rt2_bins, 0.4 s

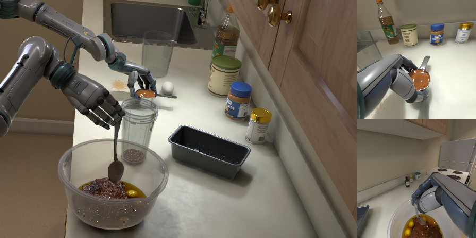R 540 -228 265, 71 10 -69, 36 -90 24, 0, tips 14 42 121, 21 53 121, 4 50 123, -12 55 117, -27 63 107. L 694 299 35, 32 -41 -85, -85 -53 -7, 59, tips 17 -9 123, 22 -84 123, 4 -83 123, -13 -75 119, -28 -75 107. Camera 393 -1357 916, 22 84 -49, 98 -17 14

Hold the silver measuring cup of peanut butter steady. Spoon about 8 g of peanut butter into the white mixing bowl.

0 128 128 128 128 128 128 253 128 128 128 128 128 128 128 128 128 128 128 128 128 128 128 128 128 128 128 128 128 134 128 128 128 128 128 128 128 128 128 128 128 128 128 128 128
